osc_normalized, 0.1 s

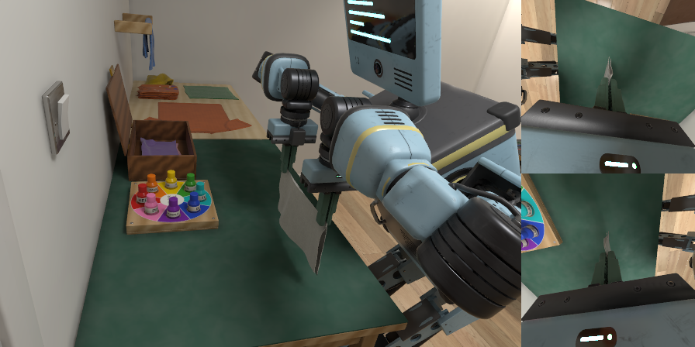R 378 -68 177, 0 0 -100, -100 -9 0, 2. L 359 157 176, -1 0 -100, 100 8 -1, 2. Base. Camera 633 699 551, -22 -87 -44, -98 19 11

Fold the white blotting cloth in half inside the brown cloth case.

[0.000, 0.000, 0.000, 0.000, 0.000, 0.000, 0.94, 0.000, 0.000, 0.000, 0.000, 0.000, 0.000, 0.94, 0.010, -0.081, 0.000]
